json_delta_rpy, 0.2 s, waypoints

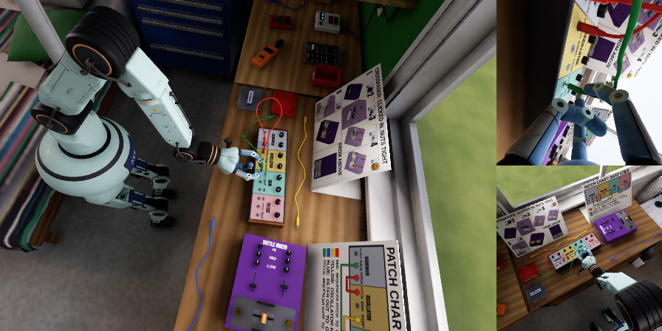R 553 -174 977, 90 -20 -39, 32 -29 90, 25, tips 0 27 98, 15 8 147, -15 9 147. Base. Camera 434 -517 1759, 10 42 -90, 99 -10 6

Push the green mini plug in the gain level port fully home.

{"arm": {"rotation": {"roll": -2.5, "pitch": 2.7, "yaw": 1.7}, "thumb": {"thumb_x": 0.0, "thumb_y": 0.6, "thumb_z": 3.9}, "index": {"index_x": -0.3, "index_y": -0.5, "index_z": -0.1}, "middle": {"middle_x": 1.1, "middle_y": 1.0, "middle_z": -0.8}}}
